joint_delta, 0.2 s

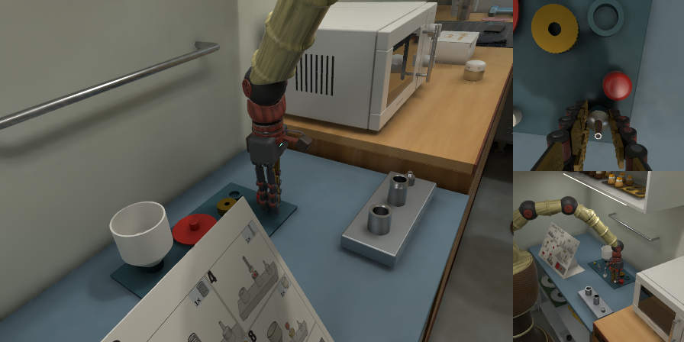R joints 41 51 22 65 0 41 -36, 567 -474 38, 0 0 -100, -10 -99 0, 24. Torso joints 253. Base. Camera 339 135 524, 34 -78 -53, -93 -35 -8

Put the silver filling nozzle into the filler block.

R522465503525501509412495
